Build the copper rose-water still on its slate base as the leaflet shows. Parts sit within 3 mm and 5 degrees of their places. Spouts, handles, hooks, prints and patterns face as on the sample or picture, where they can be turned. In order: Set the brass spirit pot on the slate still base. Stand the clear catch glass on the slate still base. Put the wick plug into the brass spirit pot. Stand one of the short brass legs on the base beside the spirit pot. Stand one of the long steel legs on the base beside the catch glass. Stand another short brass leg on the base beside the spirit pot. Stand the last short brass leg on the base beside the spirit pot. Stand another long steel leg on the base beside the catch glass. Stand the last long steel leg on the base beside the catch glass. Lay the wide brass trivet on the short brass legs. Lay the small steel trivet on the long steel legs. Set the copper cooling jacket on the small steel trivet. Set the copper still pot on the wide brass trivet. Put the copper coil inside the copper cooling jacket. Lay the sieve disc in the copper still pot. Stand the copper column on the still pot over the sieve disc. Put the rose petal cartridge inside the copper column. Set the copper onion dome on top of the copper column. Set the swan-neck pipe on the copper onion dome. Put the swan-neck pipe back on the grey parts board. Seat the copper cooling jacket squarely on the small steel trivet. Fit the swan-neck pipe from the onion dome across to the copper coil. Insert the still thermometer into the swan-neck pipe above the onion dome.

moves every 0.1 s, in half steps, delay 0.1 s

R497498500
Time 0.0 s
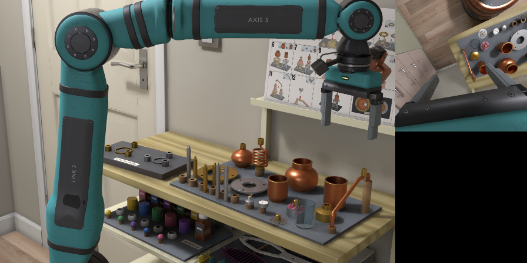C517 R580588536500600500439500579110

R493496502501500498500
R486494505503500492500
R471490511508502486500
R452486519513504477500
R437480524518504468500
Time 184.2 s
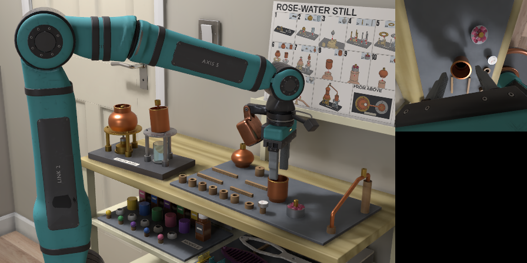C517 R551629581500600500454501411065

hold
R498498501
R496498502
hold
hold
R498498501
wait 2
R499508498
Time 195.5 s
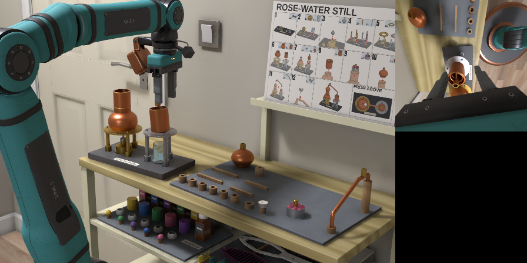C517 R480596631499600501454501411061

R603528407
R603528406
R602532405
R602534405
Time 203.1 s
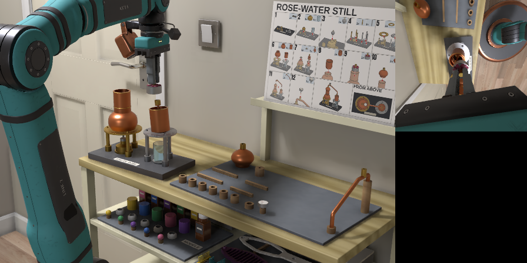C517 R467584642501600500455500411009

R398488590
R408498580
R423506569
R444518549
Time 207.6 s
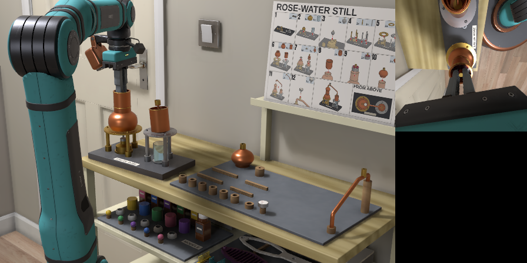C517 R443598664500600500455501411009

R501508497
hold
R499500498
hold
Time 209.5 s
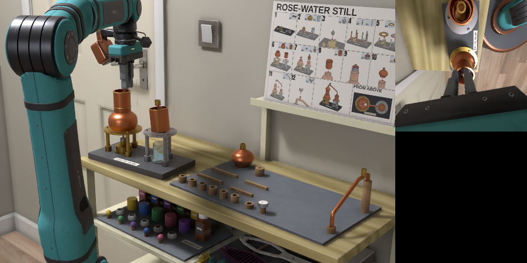C517 R450593663500600500455500411013

R630520468494502488500
R638526466493500486517
R642532466492500484500
R642536465492500484500
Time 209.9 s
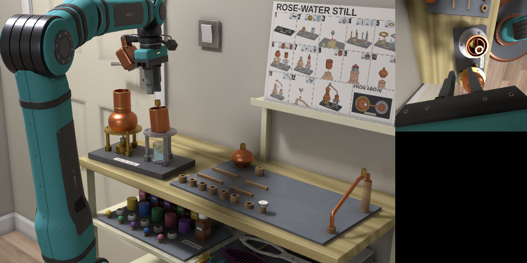C517 R471597658506600497455500411030

R639540465491500482500
R639544465491500482500
R637548466493500481500
R637552466494500483500
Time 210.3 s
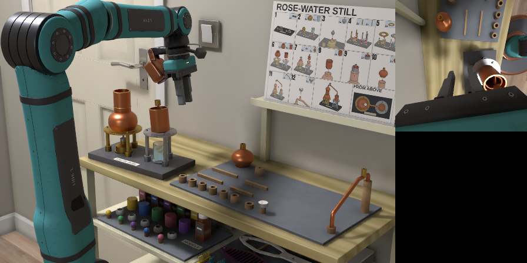C517 R494604653515599492454500411030

R635556465494500483500
R631560467492500484500
R620562467493500486500
R606562470494500488500
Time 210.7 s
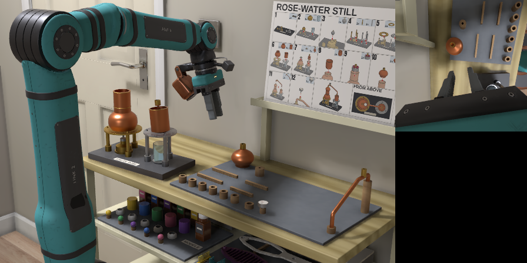C517 R514612648522597489454500411030

R582560476
R558554481
R535542489
R519528493
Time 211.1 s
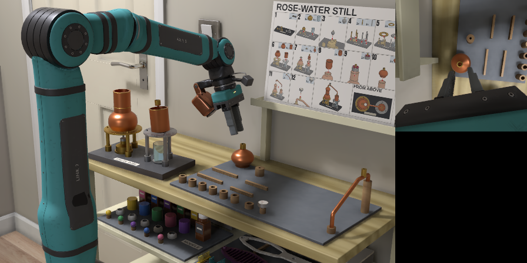C517 R530623644527595486454500411030

R509516495
hold
hold
hold
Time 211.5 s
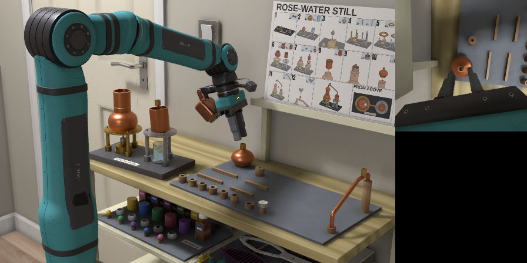C517 R532626643527595486454500411030

hold
R501506497
R503514496501500497500
R506524495
R508530494
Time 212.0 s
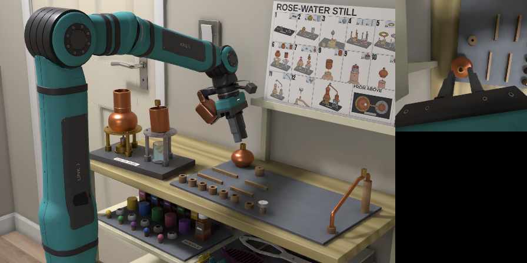C517 R532627643527595486454500411030

R508528494
R506522495
hold
hold
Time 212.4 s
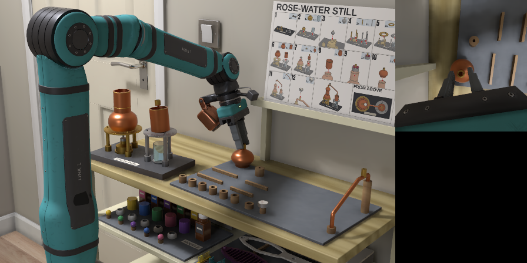C517 R534633642528595486454501411030

hold
R500498500500500500477
hold
hold
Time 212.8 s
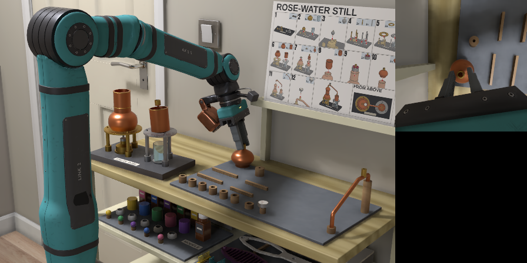C517 R534633642528595486454501411018

hold
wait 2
R496486500
R492472502
R479446506
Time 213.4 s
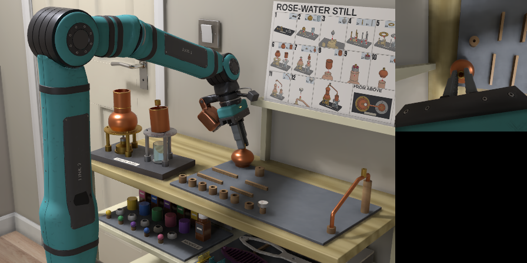C517 R534632642528595486454500411015

R463426515
R439410522
R421404525
R407404525
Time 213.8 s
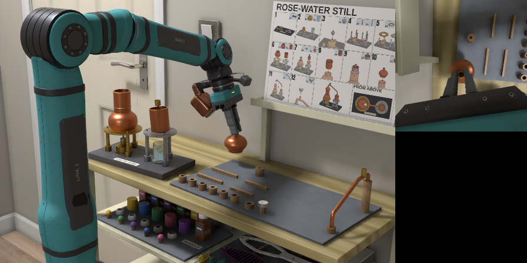C517 R527620645528595486454500411015

R398408525
R394414525
R389418525
R387424524
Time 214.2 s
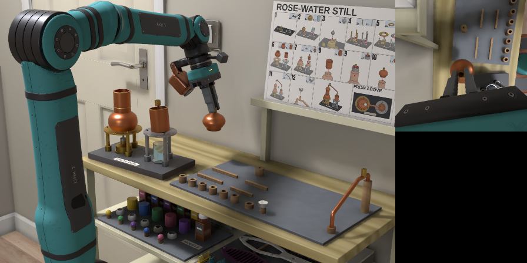C517 R510606650529595486454501411015

R385426525
R382430524499500503500
R380432525
R378434524
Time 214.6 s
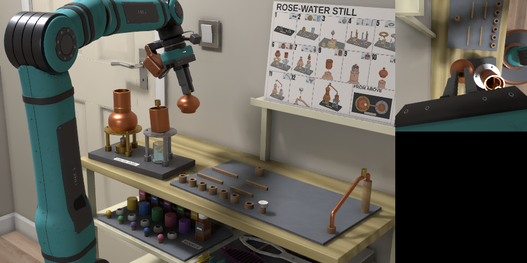C517 R492594654528595486454500411015

R375436523
R375440523
R375444523
R375452523
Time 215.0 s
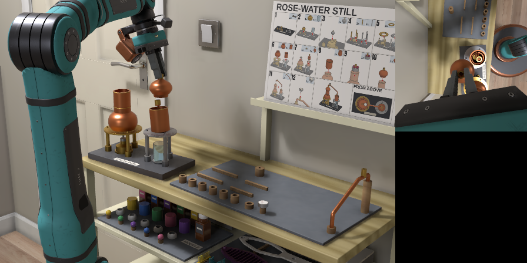C517 R471583658528595486455500411015

R377458522
R387468520
R403480516
R429498511
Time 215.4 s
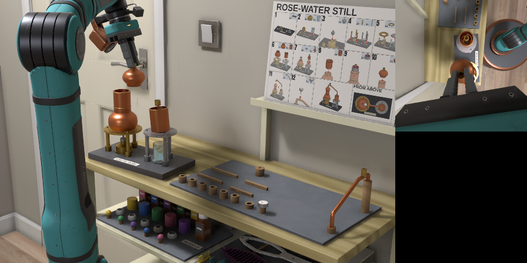C517 R452577662528595486455500411015

R454514508
R477520503
R488518499
R496510497
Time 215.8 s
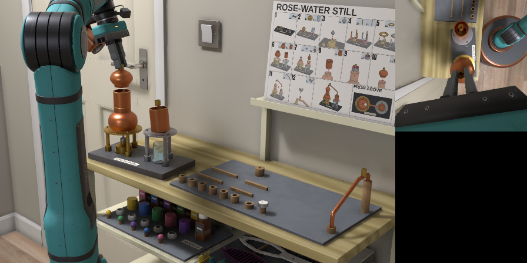C517 R444579664528595486454500411015

hold
hold
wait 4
R501504497
R503510496
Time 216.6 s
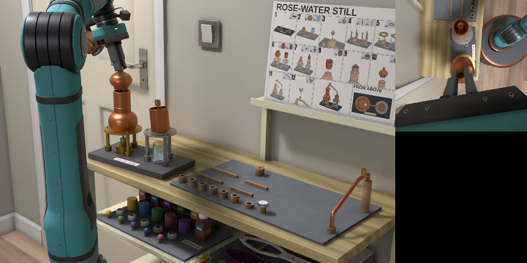C517 R444580664527595486454500411015

R503518496502500499500
R503520496
R501520497
R499518498
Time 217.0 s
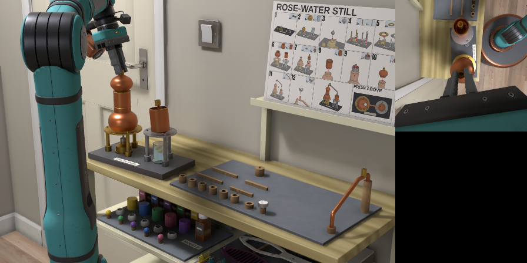C517 R444583664528595486454500411015

R501514497
hold
R499504498
R499500498
hold
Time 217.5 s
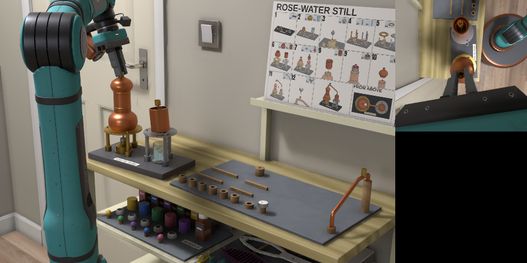C517 R444584664528595486454500411015

hold
hold
hold
hold
hold
R499498498
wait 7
R499498498500500500512
hold
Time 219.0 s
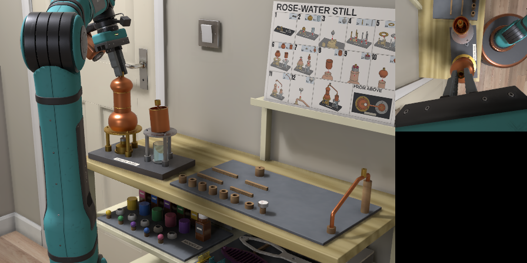C517 R444584664528595486454500411017

hold
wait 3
R500486496
R502472495
R509458487
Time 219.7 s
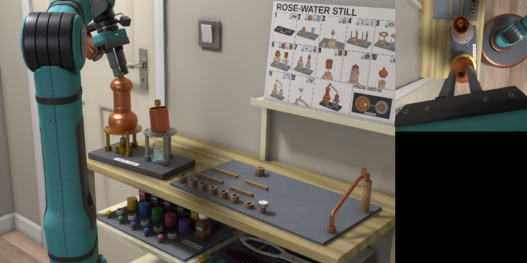C517 R444584664528595486454500411027

R521454476
R547460451503504501500
R571470428504508500500
R590482408508514498500
